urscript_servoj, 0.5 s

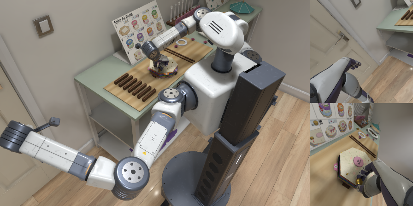R joints 103 7 -110 95 88 -105 158, 501 -44 68, 1 0 -100, 27 -96 0, 13, tips 14 31 124, 24 59 126, 6 59 125, -10 43 55, -22 42 51. L joints 84 124 -68 86 114 -78 -37, 229 702 223, 0 0 -100, -100 0 0, 96, tips 15 12 123, 21 -106 124, 4 -106 125, -13 -107 122, -28 -104 102. Torso joints 576. Base. Camera -374 631 925, 55 -41 -72, -58 -81 1
servoj([1.7958, 0.1172, -1.9275, 1.6499, 1.5353, -1.8313, 2.7608]) # right
rq_move(220) # right
set_thumb([0.014, 0.031, 0.124]) # right
set_index([0.024, 0.059, 0.126]) # right
set_middle([0.006, 0.059, 0.125]) # right
set_ring([-0.010, 0.043, 0.055]) # right
set_little([-0.022, 0.042, 0.051]) # right
servoj([1.4686, 2.1721, -1.1853, 1.5000, 1.9925, -1.3527, -0.6374]) # left
rq_move(0) # left
set_thumb([0.015, 0.012, 0.123]) # left
set_index([0.021, -0.106, 0.124]) # left
set_middle([0.004, -0.106, 0.125]) # left
set_ring([-0.013, -0.107, 0.122]) # left
set_little([-0.028, -0.104, 0.102]) # left
set_torso([0.576])
set_base([0.000, 0.000, 0.0000])

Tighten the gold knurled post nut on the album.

servoj([1.8371, 0.0537, -1.9996, 1.5234, 1.7344, -1.8182, 2.9135]) # right
rq_move(174) # right
set_thumb([0.014, 0.023, 0.124]) # right
set_index([0.024, 0.070, 0.125]) # right
set_middle([0.007, 0.069, 0.125]) # right
set_ring([-0.010, 0.042, 0.058]) # right
set_little([-0.021, 0.040, 0.053]) # right
servoj([1.4703, 2.1726, -1.1878, 1.4995, 1.9935, -1.3519, -0.6389]) # left
set_base([0.000, 0.000, 0.0002])
